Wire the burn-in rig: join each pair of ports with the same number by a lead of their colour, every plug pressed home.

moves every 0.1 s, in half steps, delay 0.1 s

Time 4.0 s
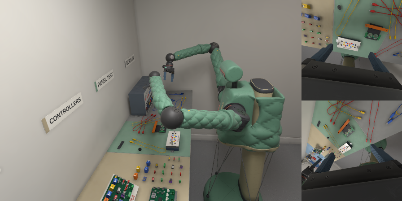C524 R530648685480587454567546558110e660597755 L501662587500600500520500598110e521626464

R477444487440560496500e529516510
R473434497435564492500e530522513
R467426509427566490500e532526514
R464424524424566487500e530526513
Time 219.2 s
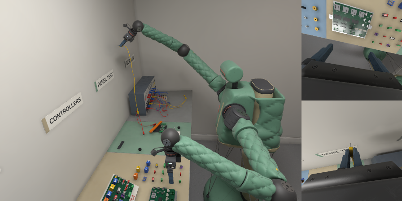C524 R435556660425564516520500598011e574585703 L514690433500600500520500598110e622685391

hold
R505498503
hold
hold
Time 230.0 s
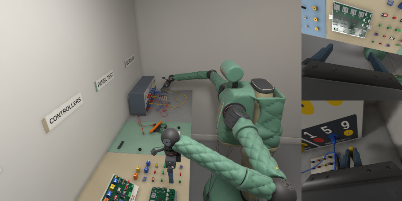C524 R512733844432572514521500598011e661675780 L514690433500600500520500598110e622684391

R484512502
R489502502
hold
hold
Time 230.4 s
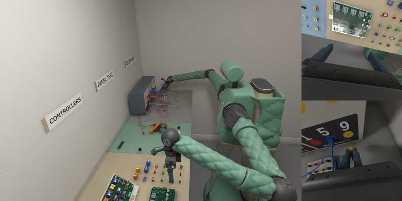C524 R510736845432572514521500598011e658672780 L514690433500600500520500598110e622684391

hold
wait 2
R499494497
R499494494
hold
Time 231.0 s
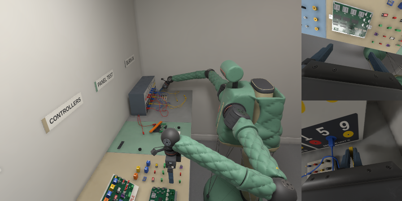C524 R509736844432572514521500598011e657672780 L514690433500600500520500598110e622684391

hold
hold
R493494500
R482494502
R473494504
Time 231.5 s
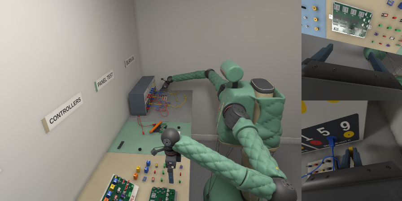C524 R508735844432572514520500598011e655671780 L514690433500600500520500598110e622684391

R472496505
R479496503
R487496501
R493494500
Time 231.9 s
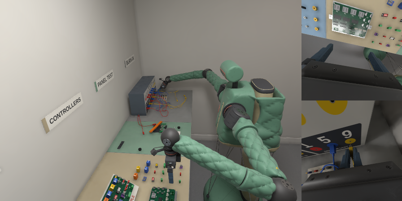C524 R503735846432572514521500598011e650671780 L514690433500600500520500598110e622684391

R493494500
R492494502
R490496500
hold
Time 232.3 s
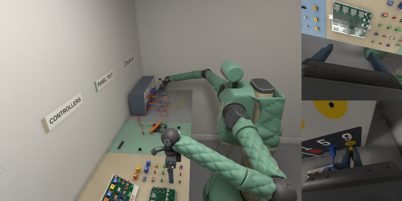C524 R501735846433573514520501598011e647670780 L514690433500600500520500598110e622684391

hold
hold
R493494500501500503500
R484496502501500506500
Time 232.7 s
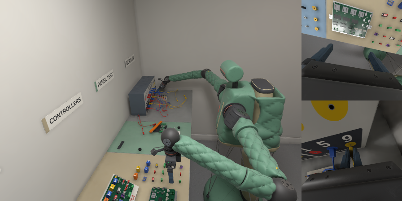C524 R500736846432572514520500598011e646670780 L514690433500600500520500598110e622684391

R479498503502500511500
R478500504504500515500
R478500504502502504500
R479498505500502490500
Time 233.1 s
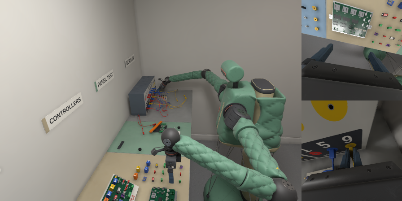C524 R499736846430570514520501598011e646671780 L515690433500600500520500598110e622684391

R478500504501502496500e465488495
R482502502502500508500
R483502503504500512500
R485500504
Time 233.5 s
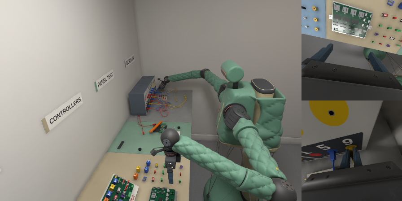C524 R498736847431571514520500598011e644670779 L514690433500600500520500598110e621684391

R493498500501502503500
R501496498501502498500
R501496498
R501496498500500500500
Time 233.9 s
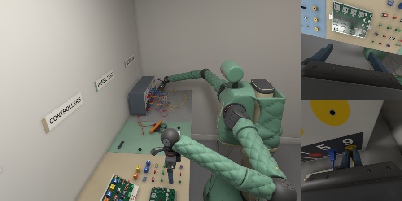C524 R498736847432572515521500598011e645670779 L514690433500600500520500598110e622684391

hold
hold
hold
R499496497500500500510
hold
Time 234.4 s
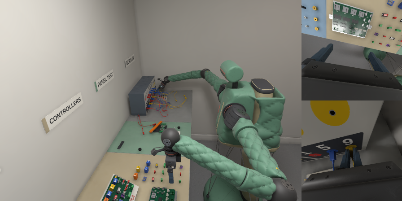C524 R498736847432572515521500598011e645670779 L514690433500600500520500598110e622685391

hold
hold
R504496498499500494500
R504494498495500482500
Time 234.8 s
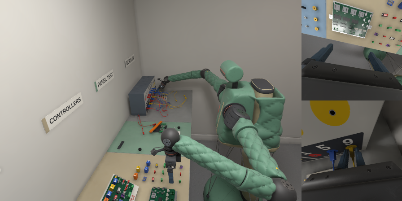C524 R498736847432572515521500598021e644670779 L514690433500600500520500598110e622685391

R505492496494500474500
R505492496494500469500
R507492497496500471500
R507492497495500475500
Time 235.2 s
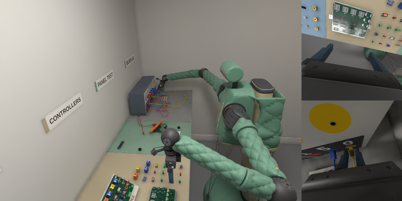C524 R499735846447584511520500598021e635666778 L514690433500600500520500598110e622685391

R507494497497500483500
Re473486494
hold
R503494499
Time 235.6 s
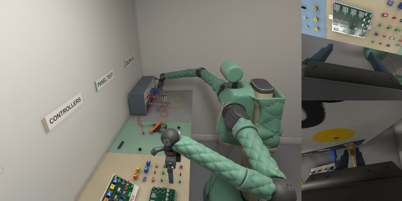C524 R500735846455589509520500598021e632663777 L514690433500600500520500598110e622684391

hold
R501496498500500500479
R501496498
hold
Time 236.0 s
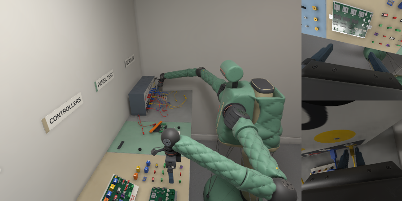C524 R499734846455589509520500598011e632664777 L514690433500600500520500598110e622684391

hold
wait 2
R496498499
R490498500499500504500
R487500501502500511500
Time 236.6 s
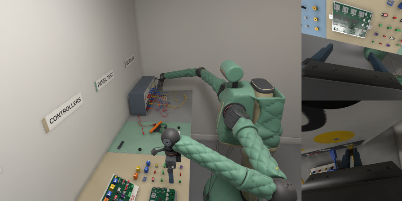C524 R499734846455589509520501598011e631664777 L514690433500600500520500598110e622684391

R484502502505500518500
R486502503505502518500
R485502504504502515500
R483502503501500503500
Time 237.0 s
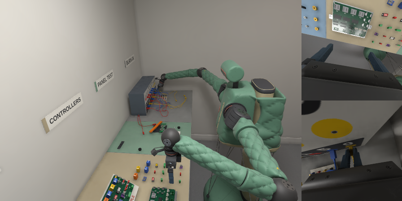C524 R499735846448585511521500598010e634665778 L515690433500600500520500598110e622684391

R482500502498500492500
R480500501498500484500
R480500501499500487500
hold
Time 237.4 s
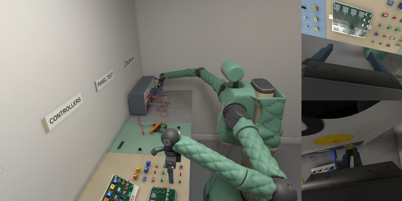C524 R499734846458591508520501598011e628664777 L514690433500600500520500598110e622684391

R482500502503500507500
R483502503504500512500
R483502503504500515500
R492500502503500509500
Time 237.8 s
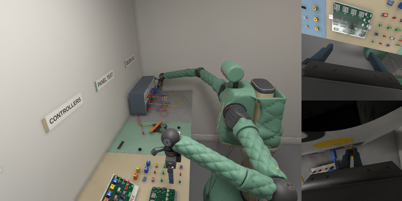C524 R499735846456589508520501598011e629664777 L514690433500600500520500598110e622684391

R501498498502500504500
R499496497
hold
R498496496
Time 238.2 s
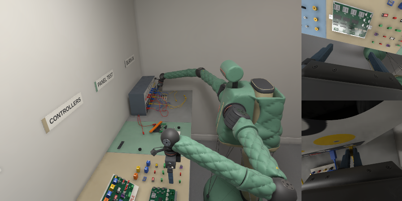C524 R499735846456589509520500598011e631664777 L514690433500600500520500598110e622684391

hold
R499496497499500502513
R499496497
hold
hold
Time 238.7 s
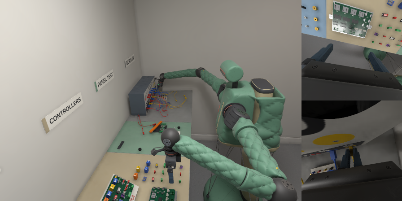C524 R499735846455589509520500598023e631665777 L514690433500600500520500598110e623684391

R504494498
R509480497
R517466492
R527452475502496501500e533486505
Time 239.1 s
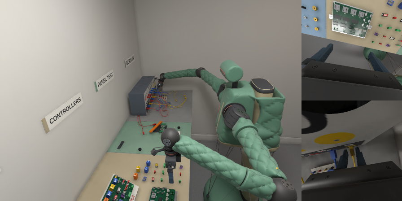C524 R500733846455589509520501598024e634664778 L514690433500600500520500598110e623684391

R531448454500490500500
R530452426500484500500
R525468406500478500500
R523480390499474497500
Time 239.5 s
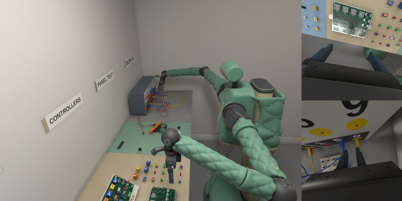C524 R506723835454589506512500599024e647664779 L515690433500600500520500598110e623684391

R521486384498472499500e544510503
R520488381498470499500e538508501
R519486383500470500500e531510501
R514488379500470500500e522510500
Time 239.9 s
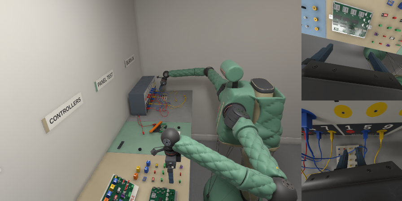C524 R510721811455589497492500600024e658667780 L514690433500600500520500598110e622684391

R506490384498472499500e507502500
R496494381498472499500e493496500
R489496381498472499500e481488499
R484498381498470499500
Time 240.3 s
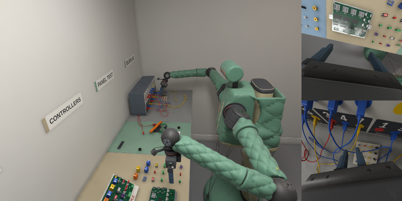C524 R510719786456589488472499596024e659667780 L514690433500600500520500598110e622684391

R481496381498470499500
R482498384500472500500
R481498386500472500500e453478497
R480498383500470500500e447472496
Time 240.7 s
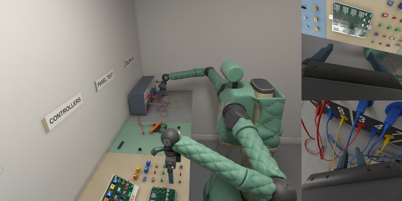C524 R506720761460589479453500588024e653664780 L514690433500600500520500598110e622684391

R482496387498472499500e446472495
R482498384498472499500e440476493
R482496387500472500500e438478492
R482498387500472500500e435476490
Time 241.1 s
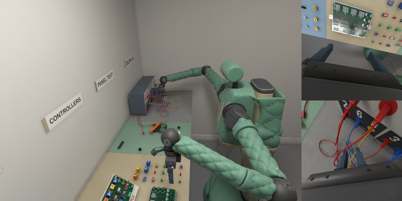C524 R501719737466590472436500577023e642659778 L514690433500600500520500598110e622684391

R482496387500472500500e425474486
R481498388500472500500e426472484
R482498387500472500500e421472481
R484498385500472500500e416478477
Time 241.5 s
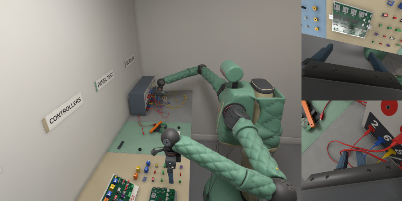C524 R497720713473590466422500562024e628653775 L514690433500600500520500598110e622684391

R483496382500472500500e410480473
R484498378500470500500e406478468
R485498365498468499500e402476463
R503494495500500500500e494500498 B500500500
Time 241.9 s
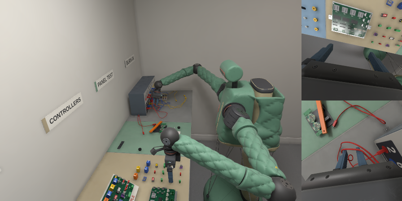C524 R493719697478590462413500550028e616649771 L514689436500600499520501598110e622685391

B500500501
R508504498503496499500 B500501502
hold
hold
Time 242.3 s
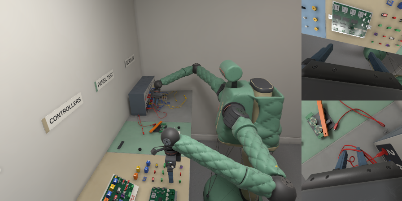C524 R493718701475590463417500556025e620651773 L514690434500600500520500598110e623685391

R502504482
hold
R503502485
R503500485
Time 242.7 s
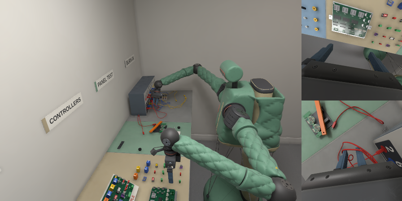C524 R493719700476590463416500554025e620651773 L514690434500600500520500598110e622685391

R503498488
hold
R502500489
R503500492
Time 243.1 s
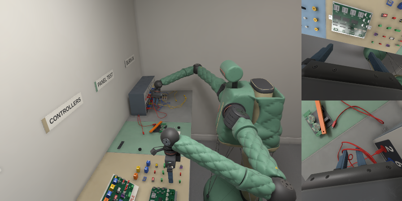C524 R493718700476590463415500553025e620651773 L514690434500600500520500598110e622684391

R503498492
R503498492
hold
hold
hold
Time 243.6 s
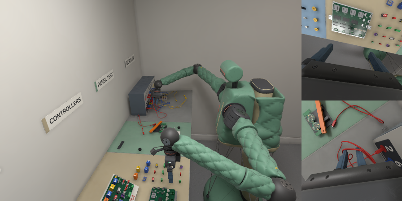C524 R493719701477590463415500552024e620652773 L514690434500600500520500598110e622684391

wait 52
R504496493
R512490501
R521480512
R532470524e529496507
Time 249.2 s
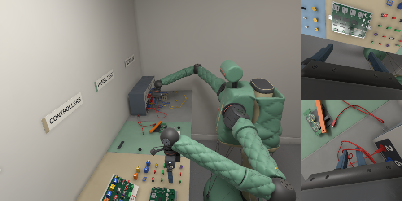C524 R494718702477590463415500552024e623652774 L514690434500600500520500598110e622684391

R538462533
R538452533
R525464520
hold
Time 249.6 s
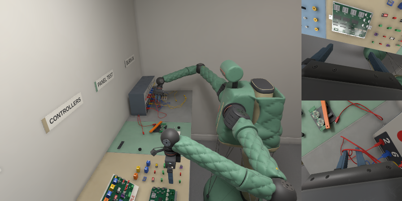C524 R501709707477590463414499551023e631652776 L514690433500600500520500598110e622684391

hold
hold
hold
hold
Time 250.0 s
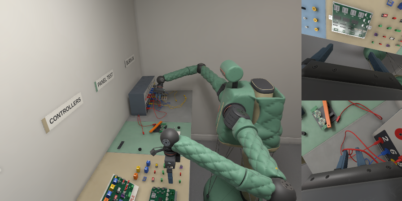C524 R501709707478590463414500551023e631652776 L513690434500600500520500598110e622684391

hold
R508492510504500498500
R513486523508500496500
R520478535512500493500
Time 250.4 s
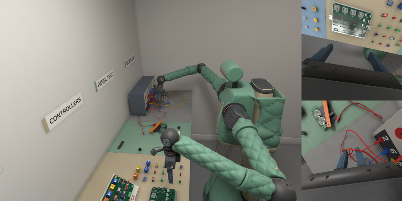C524 R502708709479591465414500551023e632652776 L514690434500600500520500598110e622684391

R526474544516500491500
R529464543517500490500
R526458537514500490500e501478496
R519456525512500493500
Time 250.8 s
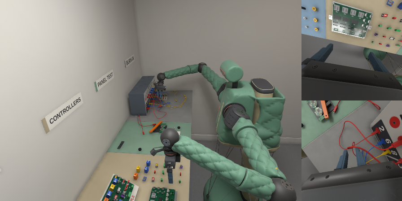C524 R507702717485595474414500551024e634649776 L514690434500600500520500598110e622684391

R514456515508500496500
R512466508
R508480506501500498500
R505490503
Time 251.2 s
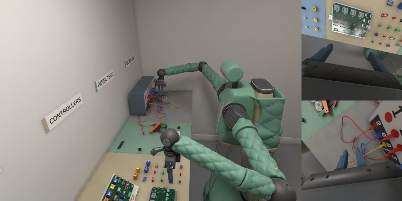C524 R510695720487597479414500551024e635647776 L514690433500600500520500598110e622684391

hold
hold
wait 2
R503498502
R504500505
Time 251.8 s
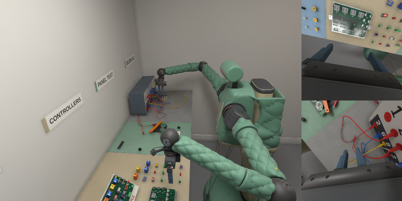C524 R510694720488597479414500551024e635647776 L514690434500600500520500598110e622684391

R504500505
hold
hold
R496502488500498500500
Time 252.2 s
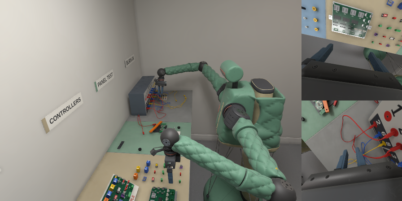C524 R510694720488597479414500551024e635647776 L514690434500600500520500598110e622684391

R487508472499494502500
R475516447499488502500e448482487
R466524426496484502500e433478481
R460526410496480502500e422476476
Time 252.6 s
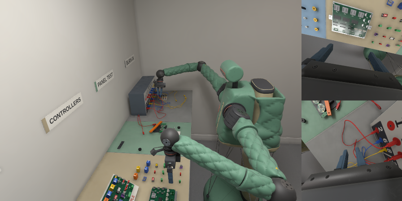C524 R505698710488597477410500544024e627644773 L514690434500600500520500598110e622684391

R459528407493480503500e417484473
R459528407493480503500e414488471
R459528407493482503500e411490467
R459528407496480502500
